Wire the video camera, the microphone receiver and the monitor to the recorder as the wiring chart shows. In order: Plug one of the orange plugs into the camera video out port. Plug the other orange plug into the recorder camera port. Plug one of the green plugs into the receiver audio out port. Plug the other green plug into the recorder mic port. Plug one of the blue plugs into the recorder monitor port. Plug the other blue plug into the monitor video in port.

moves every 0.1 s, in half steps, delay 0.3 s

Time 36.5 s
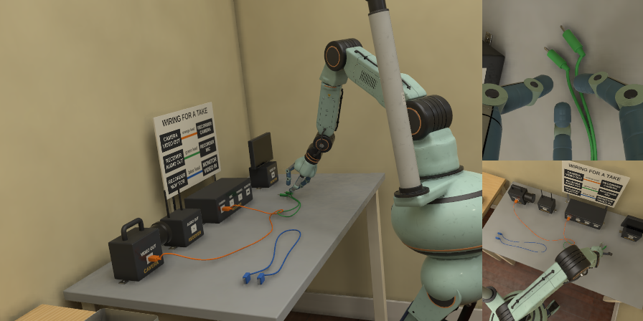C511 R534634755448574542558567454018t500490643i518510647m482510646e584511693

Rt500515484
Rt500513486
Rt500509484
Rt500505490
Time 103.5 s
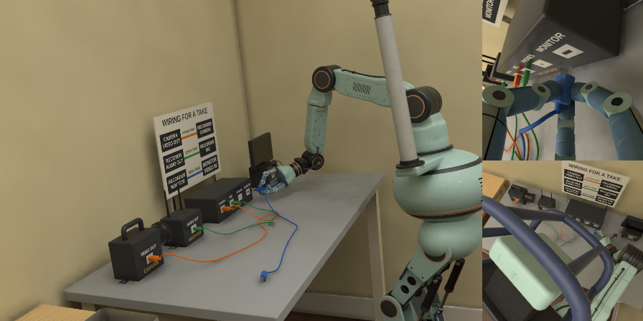C511 R502634756410530469528595510009t500489643i507511648m490510649e581534758

R496502500500500502500
R490502501
R484504500502498504500
R478506500505498506500
R482506500504500504500
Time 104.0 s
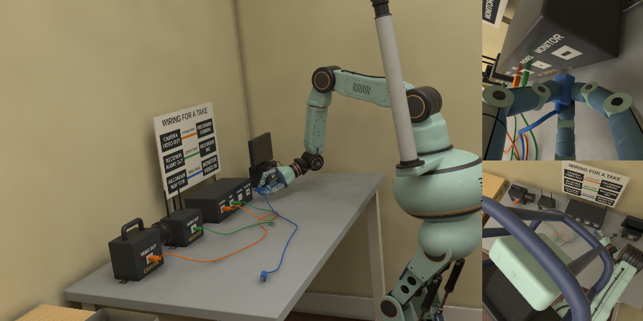C511 R501634756409529469527596510009t500489643i507511648m490510649e580535758

R486504501502500504500
R488502501
R488502499
R490500497
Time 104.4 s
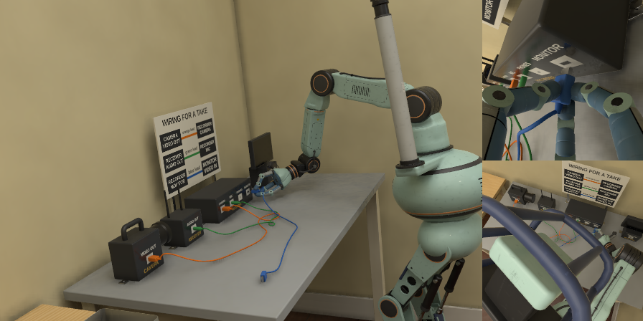C511 R497635756409527469524596513009t500489643i507511648m490510649e578538757

R493500495
R493500495
R491500495
hold
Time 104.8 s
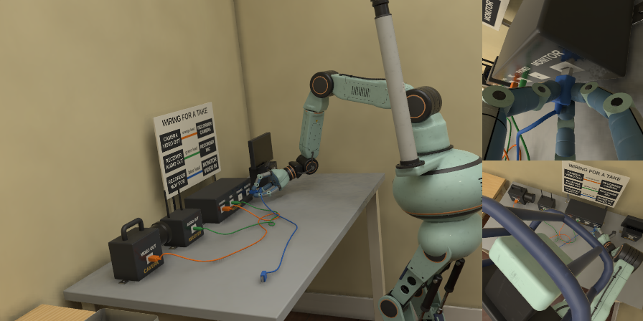C511 R495635756409526469524596512009t500490643i506511648m490511649e578538757

R496502500
R495502507
R493502509
R493502507
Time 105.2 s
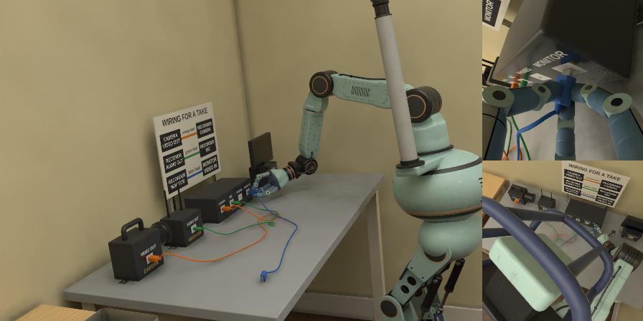C511 R495635755409526469524596512009t500490643i506511648m490511649e577538756

hold
hold
R492502505
R489500507
R487500507
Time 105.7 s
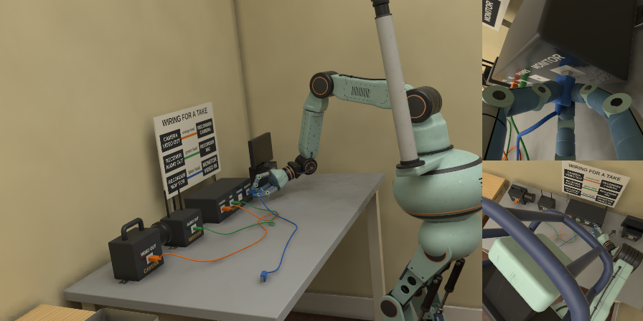C511 R494635756409526469524596513009t500490643i506511648m490511649e577539757

R483500508
R481500510
R483502510
R485502507
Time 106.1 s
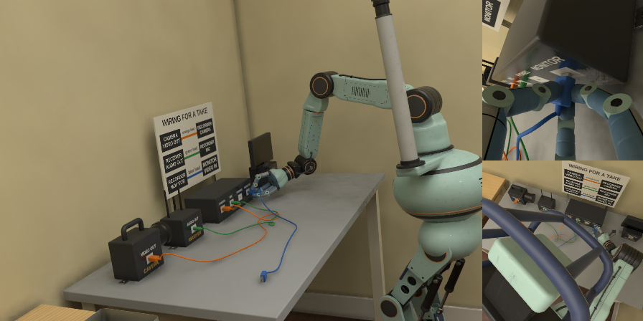C511 R494635756409526468524596513009t500490643i505511647m489511649e577539756

R483502508
hold
hold
R490502503
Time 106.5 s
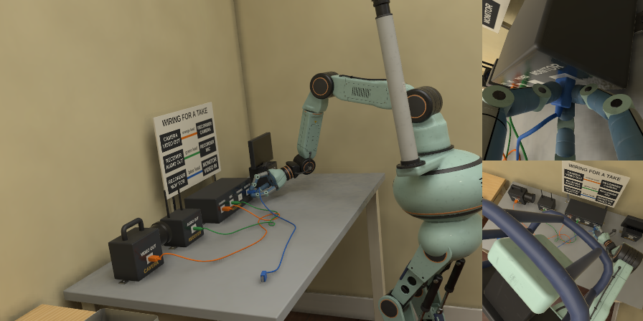C511 R493635757409526468524596512009t500491642i504512647m489511649e577540756

R496502500
R500502498
R504502496
hold
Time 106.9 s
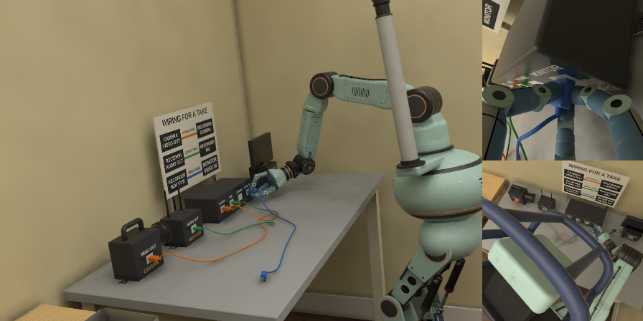C511 R493635757409526469524596512009t500491642i503512647m488511649e577539756

hold
R502502498t500502497i508505500m498501500
Rt500489499i507504500m496502500
Rt500491497i507504499m495502500
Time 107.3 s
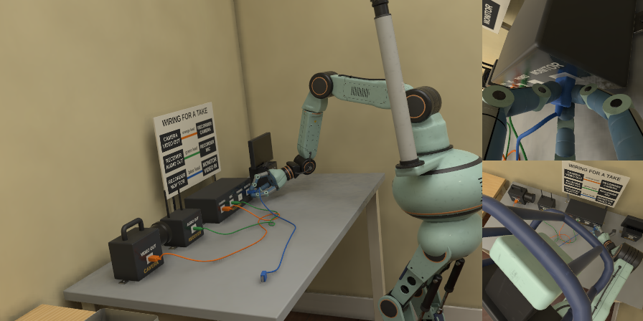C511 R493635757409526469523596512009t500490643i504512647m489511649e577539756

Rt500489498i509504500m495501500
Rt500495502i506500500m498499499
Rt500498505i504497500m499498498
Rt500500505i502495500m499498498
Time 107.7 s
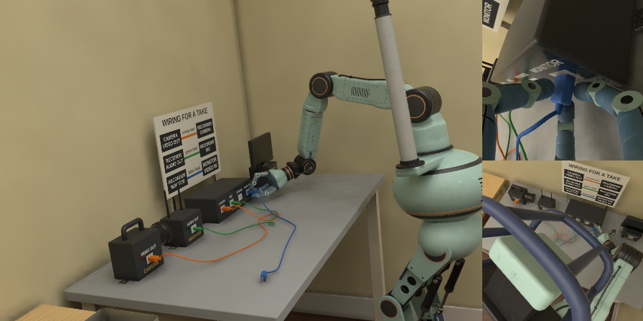C511 R493635756409526469524596512024t500480640i512516646m485513649e577539756

Ri503493500
Ri504491500m498499499
Ri506491501m499499500
Ri507492501
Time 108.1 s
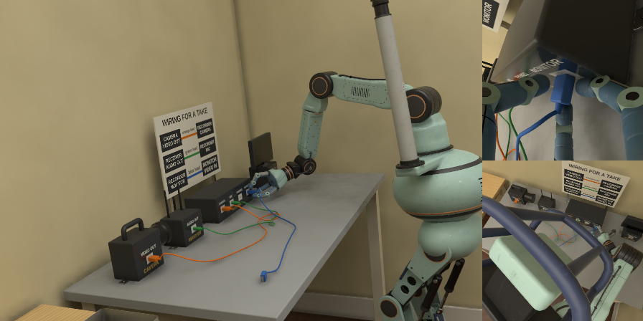C511 R493635756409527469524596512026t500478645i516513646m483511647e577539756

Ri507494502
R498496502502500500500i508496502
R500496504508500497500i508498502
R505496508517498492500i508499501
R513494513529498487500i508501501
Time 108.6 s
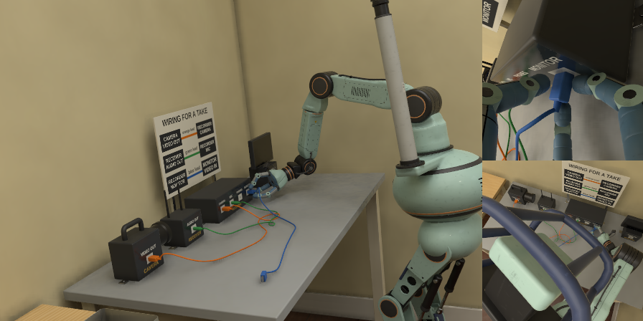C511 R494636756409527469524596512026t500478646i517509647m482510647e577539756

R520492516540500482500i507504501
R522488518548500477500i503506500
R524482516550500475500i497504499
R525468510552500473500t500500501i495500499
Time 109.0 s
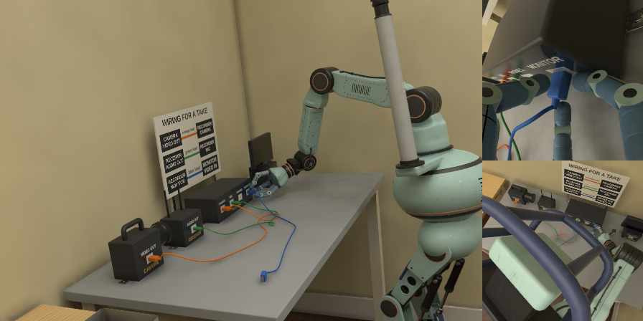C511 R496635759411538474531591528028t500478646i522509648m482510647e579530754

R524456504550498473500i496497499
R522448496548496477500
R518448482542494480500
R514458460535490485500i499499500
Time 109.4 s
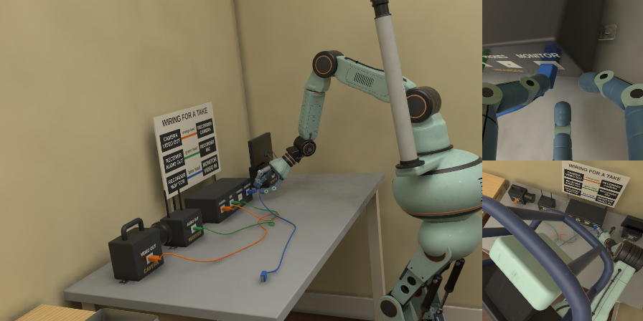C511 R501630762420560493546567558029t500478646i520513647m482510647e583512745

R508470441527484491500t500499500
R501484422520476496500
R495496408512472501500
R492504398506470503500
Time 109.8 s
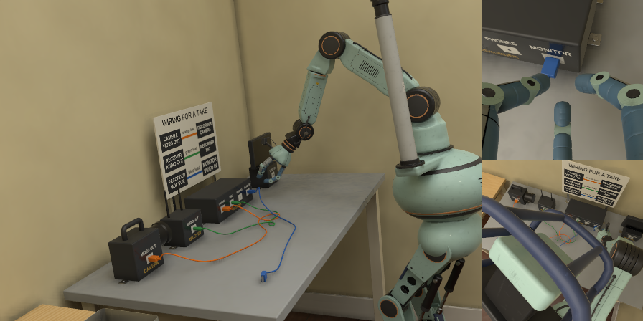C511 R506620756428569508548541577027t500478647i519511647m482510647e587500734

R492506396504468504500
R494506396504468504500
R494506396505468506500
R492504398505468506500
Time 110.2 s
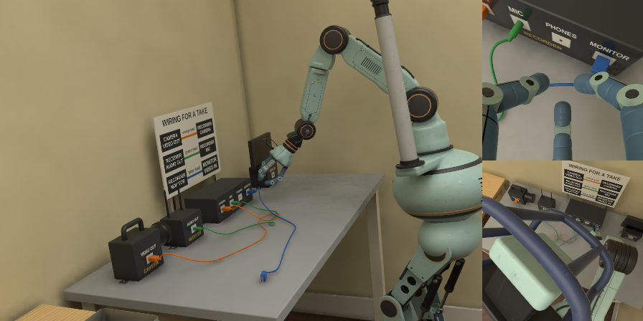C511 R504620736427568499531534589027t500477647i518511647m482510647e584498727

R494506396506468503500
R494506396506468503500
R492506396504468504500
R492504398504468504500
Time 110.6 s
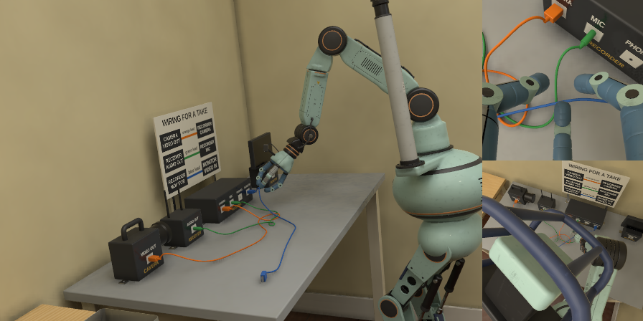C511 R503621712427566485507530595027t500477647i518511647m482510647e580499719

R494504396504468504500
R492504398505468506500
R492506396505468506500
R492506396506468503500
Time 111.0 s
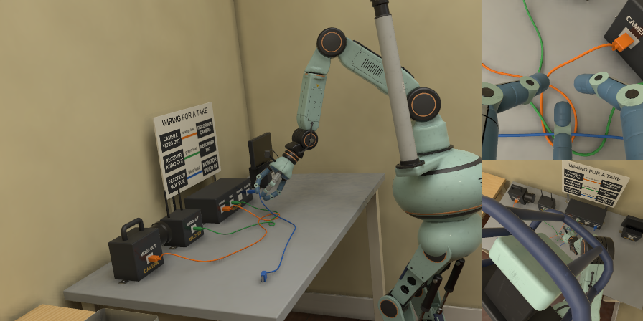C511 R501622689430566471484525595027t500477647i518511647m482510647e577501710

R492504398506468503500
R492506396504468504500
R492506396504468504500
R492506398504468504500
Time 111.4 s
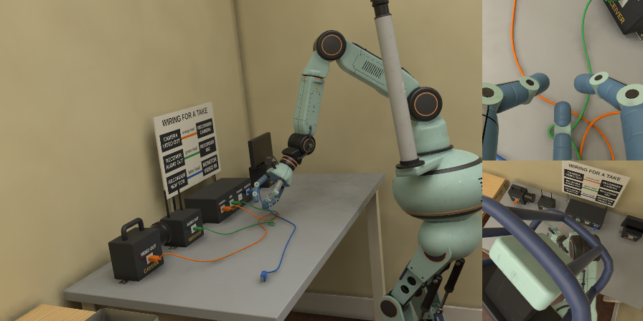C511 R500623665437565458460519590027t500477647i518511647m482510647e573504700

R492504398504470504500
R492504396506468503500
R492504396507468505500
R492504396505468506500
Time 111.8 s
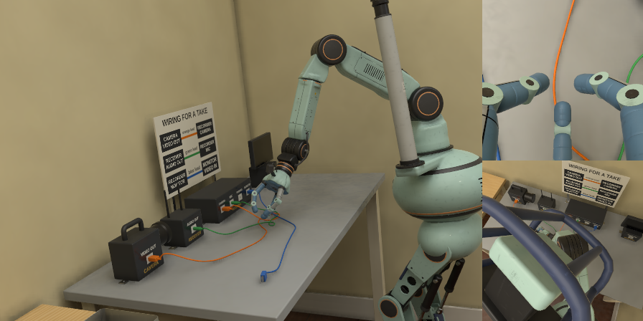C511 R498624642447566447440515578027t500477647i518511647m482510647e571509689

R492506396504470504500
R490506396504470504500
R490504396504468504500
R492504398504468504500
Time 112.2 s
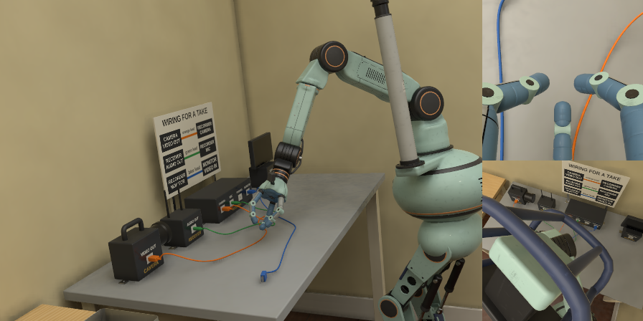C511 R497625618458567439422509562027t500477647i518511647m482510647e569515678

R493504402505470506500
R490504400507470505500
R491506404504472504500
R493518424504478502500
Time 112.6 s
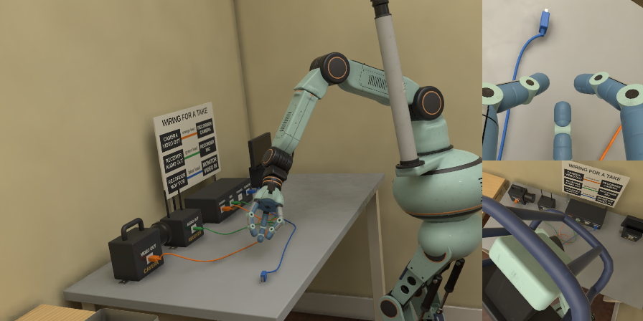C511 R495627595472569433410504543027t500477647i518511647m482510647e567526667

R495528450502486502500
R500528474500492502500
R499524494
R500514500
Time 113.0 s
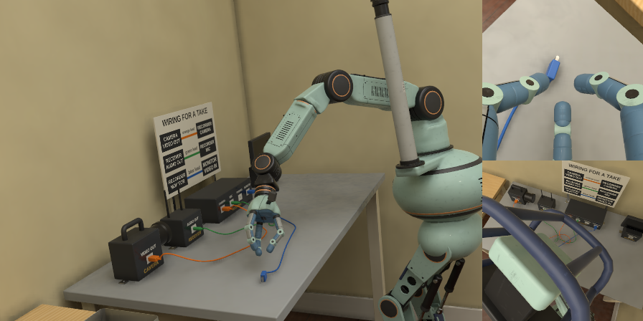C511 R494630577483572432403501525027t500477647i518511647m482510647e566540658

hold
hold
hold
Rt500489500i493496501m507496501
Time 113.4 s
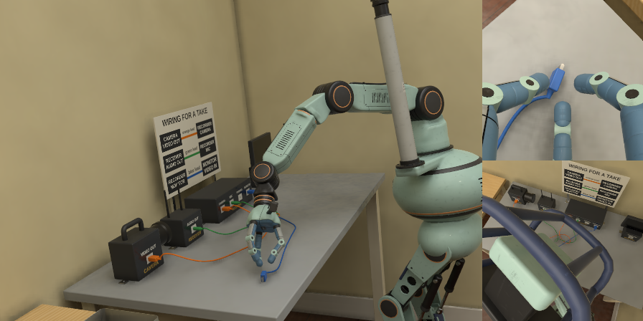C511 R494634575484571432403500523027t500477647i518511647m482510647e565543657

hold
Ri492495500m509495499
Ri493496499m507496498
Ri495497499
hold
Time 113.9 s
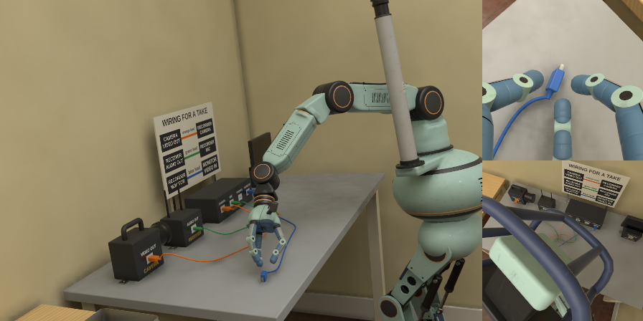C511 R494634575484571432403500523026t500467647i513508648m488507648e565543657

hold
hold
hold
R492510497
R485520491
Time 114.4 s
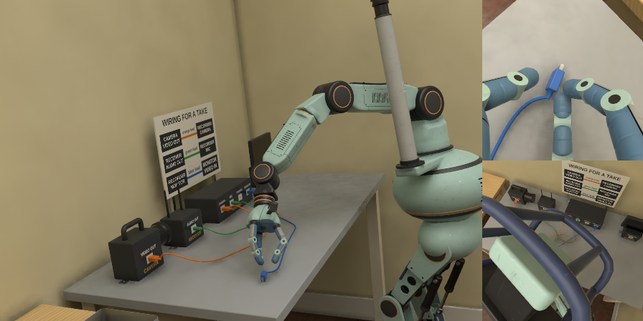C511 R494634575484571432403500523018t500466647i508505647m493504647e565543657

R487526491498500500500
R491528493
R493526495
R498524496
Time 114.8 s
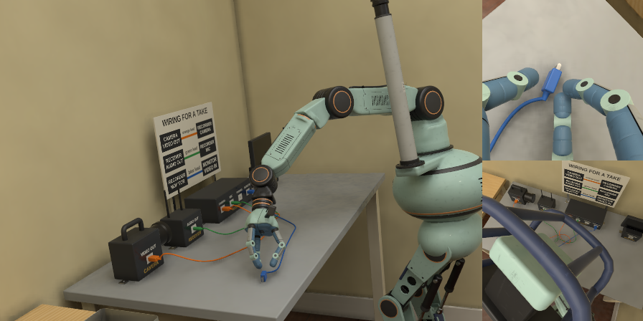C511 R492637574484571431403500523018t500466647i508504647m493504647e565549656

R500518498
R500510498
R500506498
R500506498m498501501
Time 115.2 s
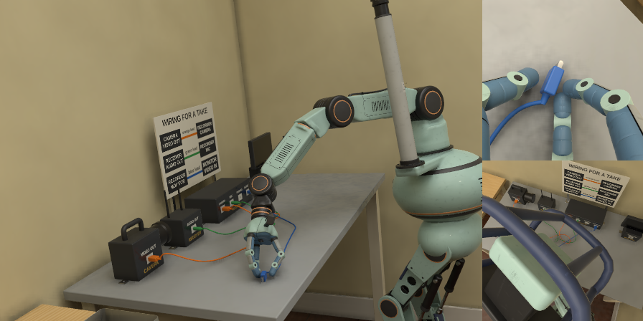C511 R491642573484571431403500523018t500466647i508504647m493504646e564555656

Rm497502502
Rm496503503
Rt500510500m494503503
Rt500512502m493504504
Rt500521494m491505504
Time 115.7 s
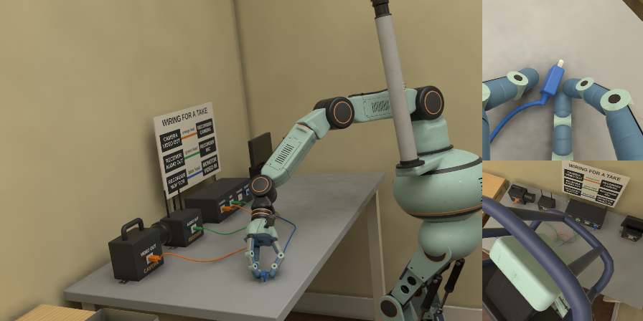C511 R491642573484571431403500523017t500466647i508504647m495503646e565555655

Rt500523491m490505504
Rt500524488m489506504
Rt500522488i498496498m488503504
Rt500522488i497491496m487497504
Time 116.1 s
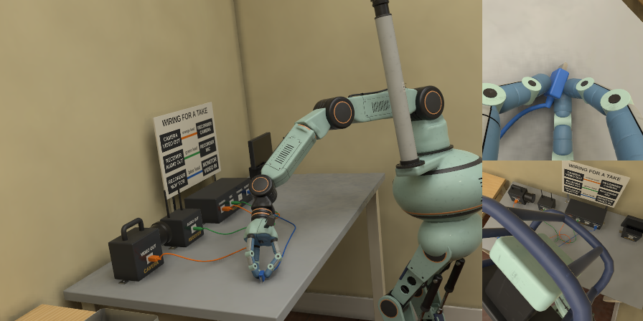C511 R491642573484571431403500523008t500482645i508506648m494506647e565555655

Rt500521487i496484494m487491503
Ri493481492m490490503
Ri491480491m492489502
Ri491480490m494488501
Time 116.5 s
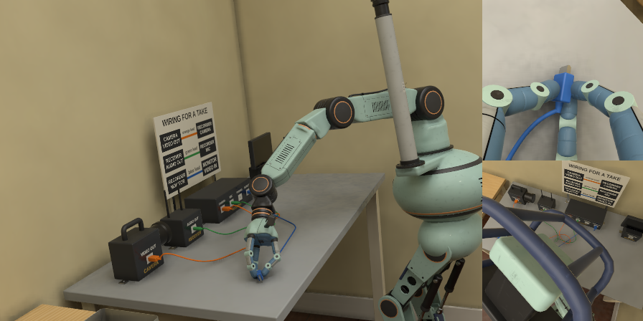C511 R491642572484570431403500523009t500489643i508510648m494511647e565555655

hold
hold
R500498500
R500484500
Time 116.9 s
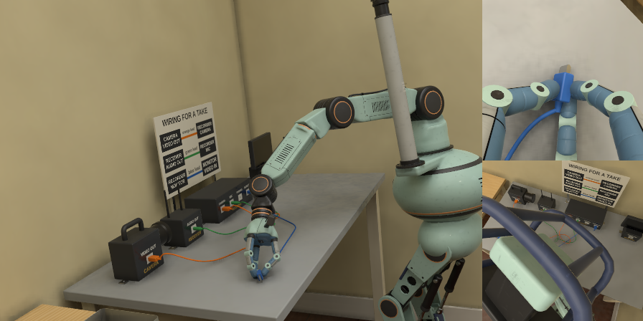C511 R491642573483570431403500523008t500488643i508509648m495510648e565555655

R500464500
R501446506i499490498m500491496
R506446524496504496500i499484497m499488496
R508454541493508495500i496482495m499485495
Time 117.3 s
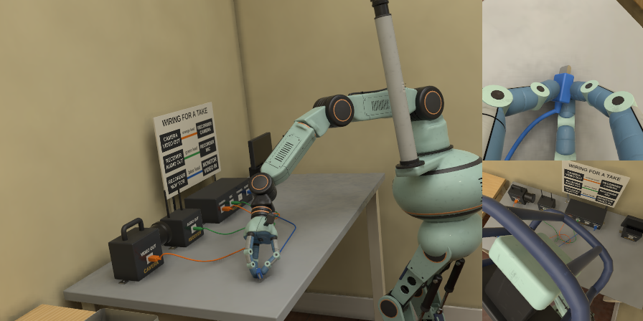C511 R491638573484571431403500523009t500488643i507510647m492510649e565551656

R512470565491512493500i493481493m502483494
R518482583487516491500i492480491m505482492
R521492596485518489500i491480490m508480490
R522496602485520489500
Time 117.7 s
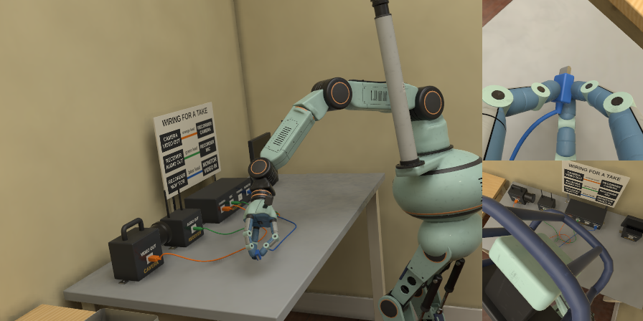C511 R493628582481568429404504529009t500489643i507510648m492510648e565536662

R522498606483520490500
R522498604483518488500
R522498604483520488500
R524496604483520490500
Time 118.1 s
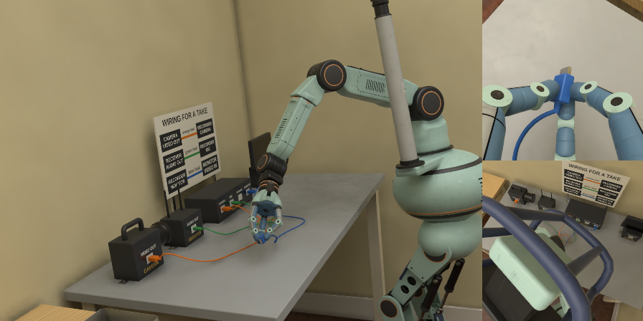C511 R497627604475560424410515542008t500488643i506510648m492509647e564525676

R522496606483520490500
R522498604483520488500
R522498602483520488500
R522496604485520489500
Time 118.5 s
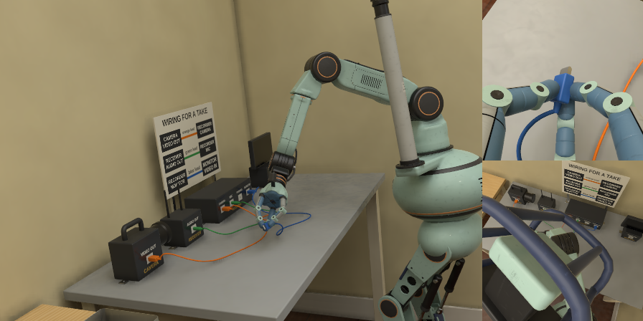C511 R502626627467552421420528552008t500488643i506510648m492509647e564519691

R522498602485518489500
R522498602483520490500
R522498602483520490500
R522496604483520490500
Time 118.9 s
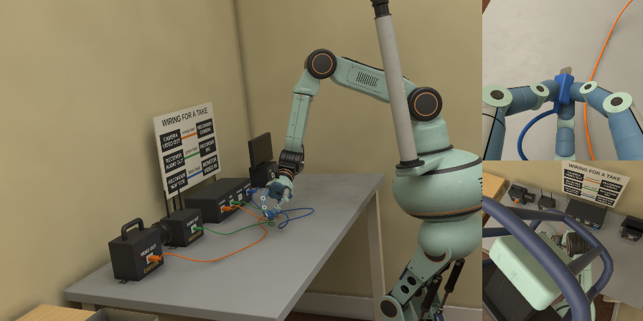C511 R507625650459545421431542559008t500488643i506510648m492509647e565517706

R522496602483520490500
R522498602483520488500
R522498602483520488500
R522498602483520490500
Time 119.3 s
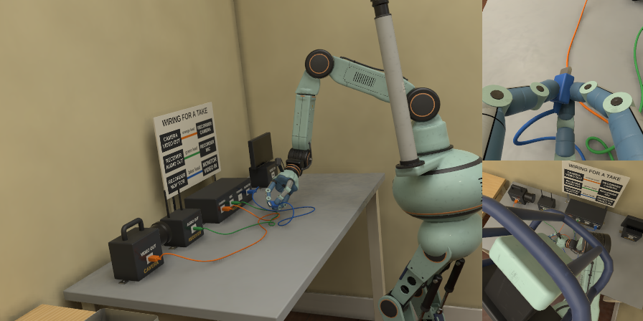C511 R511624674450538423445555563008t500488643i506510647m492509647e568518722

R522498602483520490500
R520498603483520490500
R520496605483520490500
R522496604483520490500
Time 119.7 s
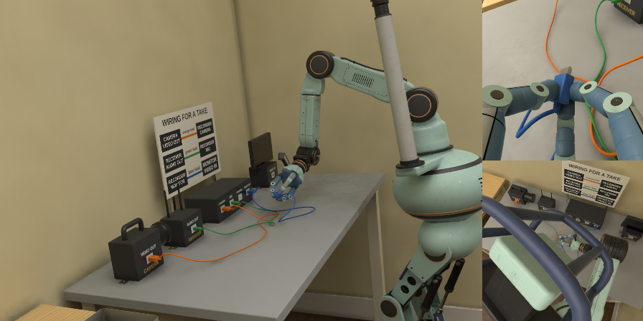C511 R516623696441533426460567562008t500488643i506510647m492509647e573519737

R522496602485520489500
R520498603485520489500
R522498604483522490500
R522496600483520490500
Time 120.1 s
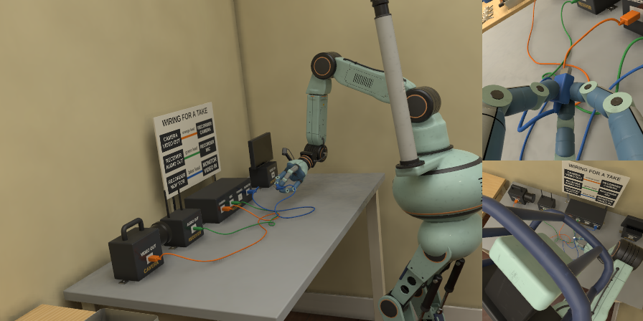C511 R521622720433529432475578558008t500488643i506510647m492509647e581521751

R520496601483520490500
R520498603485520489500
R522498602485522489500
R522496604483522490500
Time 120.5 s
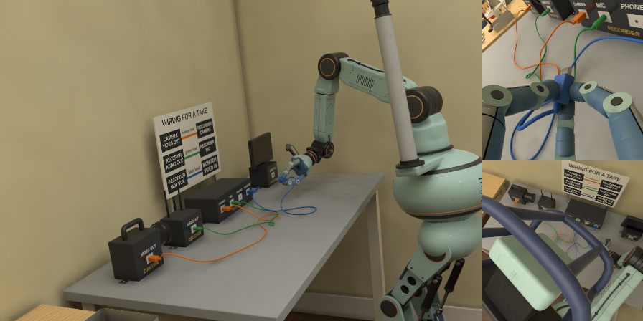C511 R526622743425526439490586550008t500488643i506510647m492509647e590523762

R520496603483520490500
R520496605483522490500
R522496604485522489500
R522498602485520489500
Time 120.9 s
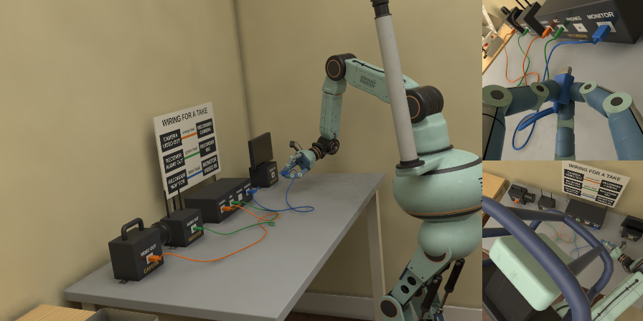C511 R530621766418526448505592539008t500488643i506510647m492509647e599525770

R520498601483520490500
R519498599485522491500
R515502591487520491500
R510510579487516491500
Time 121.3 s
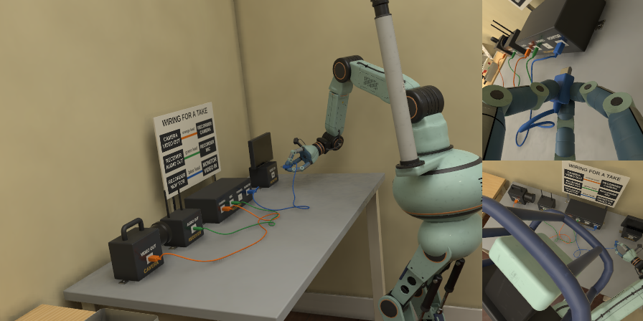C511 R535620789413527458517595525008t500488643i506510647m492509647e606529776

R502516568489514493500
R497522557493512495500
R492530543496508496500
R487536529498506498500
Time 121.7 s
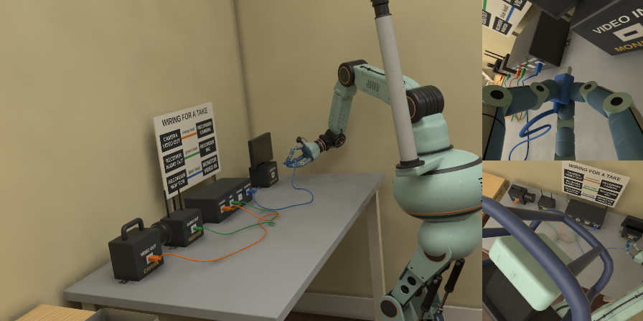C511 R537622808410528466525596513008t500488643i506510647m492509647e611535781

R480540520
R479540512
R484532506
R490518503
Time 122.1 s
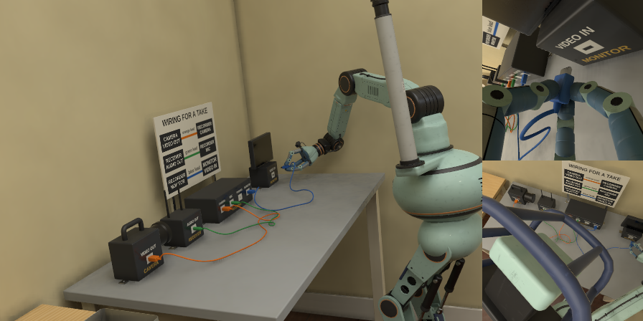C511 R534629815410529469528596509008t500488643i506510647m492509647e610545783

R494508503
hold
R500500500
hold
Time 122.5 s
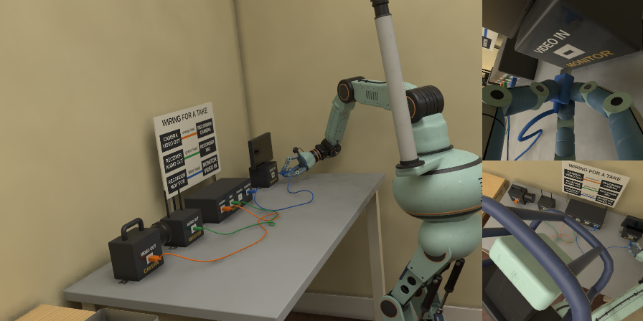C511 R532634816410529469528596510008t500488643i506510647m492509647e609550784

hold
R496502500502500502500
R492504503502502504500
R486504503505502508500
R482506502509502509500
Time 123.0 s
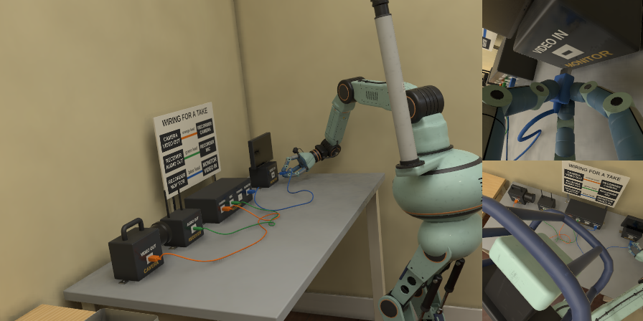C511 R531634816409529469527596510008t500488643i506510647m492509647e609550783

R484506502509502507500
R488504501505500506500
R488502501
R488502499
